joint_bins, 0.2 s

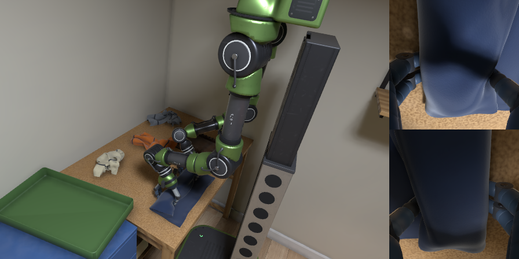R joints -34 -4 76 28 -105 41, 266 -27 20, -6 1 -100, 99 -13 -6, 60, tips 0 -40 146, 12 37 147, -12 37 147. L joints -12 -8 80 3 -115 4, 291 171 20, -5 1 -100, -99 13 6, 61, tips 0 41 145, 12 -37 147, -12 -37 147. Torso joints 816. Base. Camera -36 956 939, 25 -81 -52, -92 -37 13

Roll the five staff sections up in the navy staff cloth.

130 130 127 126 127 127 108 128 131 127 128 124 127 128 126 127 129 132 125 128 128 127 93 128 122 127 128 133 127 128 132 127 128 128 128 128
